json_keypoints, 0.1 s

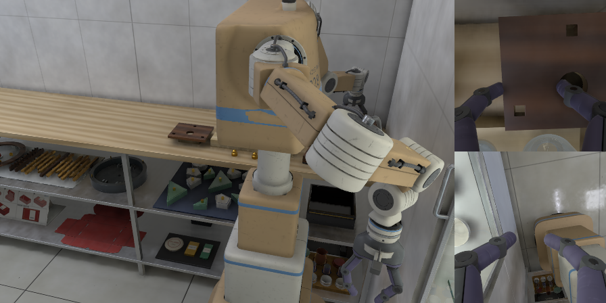R 262 -421 178, -4 -11 -99, -98 21 2, 33, tips 0 -25 146, 0 25 146. L 253 699 67, 0 26 -97, 100 0 0, 60, tips 0 39 146, 0 -38 146. Base. Camera 130 -1044 838, -22 84 -49, 97 25 0
{"right": {"points": [266.5, -407.0, 297.2, 287.8, -426.1, 177.7, 235.7, -415.2, 178.5], "thumb": [0.0, -25.2, 145.9], "index": [0.0, 24.6, 146.2]}, "left": {"points": [253.4, 667.9, 183.3, 293.4, 699.1, 67.3, 213.0, 699.2, 67.5], "thumb": [0.0, 39.0, 145.8], "index": [0.0, -38.0, 146.1]}, "base": [0.0, 0.0, 0.000]}

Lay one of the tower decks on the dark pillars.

{"right": {"points": [266.6, -406.9, 297.2, 287.7, -426.0, 177.7, 235.9, -415.1, 178.5], "thumb": [0.0, -25.9, 145.8], "index": [0.0, 24.3, 146.1]}, "left": {"points": [252.6, 667.8, 190.1, 285.5, 699.2, 74.3, 220.1, 699.2, 74.3], "thumb": [0.0, 3.8, 135.0], "index": [0.0, 11.1, 127.1]}, "base": [0.2, 0.0, -0.001]}
